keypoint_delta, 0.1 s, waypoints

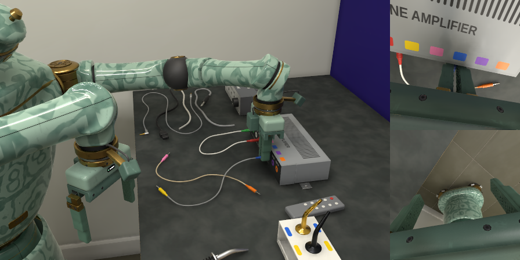R -168 473 556, 0 100 0, -50 0 -87, 110. L 157 534 838, 0 100 0, 16 0 -99, 6. Camera 574, -1 48 88, 100 3 0

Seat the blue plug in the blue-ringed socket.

R500500501500500499500500499 L500500500502500487498500513
